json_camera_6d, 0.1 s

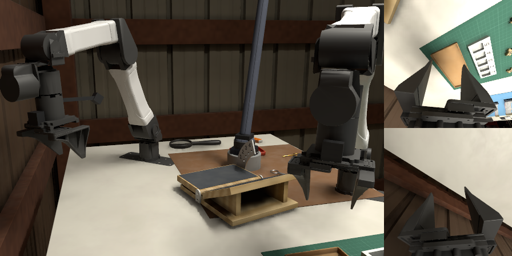R -286 56 879, 4 97 24, 88 8 -47, 71. L 232 117 627, -5 98 19, 90 13 -41, 68. Camera 371, -1 -97 -23
{"right": {"position": [-0.286, 0.056, 0.879], "rotation": [0.472, -0.228, 0.852, 0.881, 0.077, -0.467], "gripper": 0.071}, "left": {"position": [0.232, 0.117, 0.627], "rotation": [0.428, -0.147, 0.892, 0.902, 0.127, -0.412], "gripper": 0.068}}

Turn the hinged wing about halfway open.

{"right": {"position": [-0.268, 0.056, 0.877], "rotation": [0.311, -0.187, 0.932, 0.950, 0.055, -0.306], "gripper": 0.066}, "left": {"position": [0.211, 0.104, 0.650], "rotation": [0.490, -0.115, 0.864, 0.870, 0.126, -0.477], "gripper": 0.060}}
